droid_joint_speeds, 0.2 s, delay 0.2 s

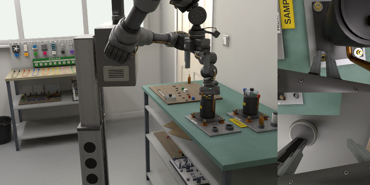R joints -28 139 49 131 -65 36 141, 389 -301 392, 0 0 -100, 50 -87 0, 110. L joints 82 32 -106 90 -53 4 58, 539 170 57, 0 -34 -94, -100 -1 0, 13. Torso joints 832. Base. Camera 202 -1598 666, -4 96 -28, 100 3 -3

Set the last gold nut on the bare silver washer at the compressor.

[-0.01, 0.01, 0.00, -0.02, 0.00, 0.00, -0.01, 0.00, 0.00, -0.01, 0.01, -0.02, -0.01, 0.02, -0.01, 0.92, 0.000, 0.000, 0.000, 0.00]
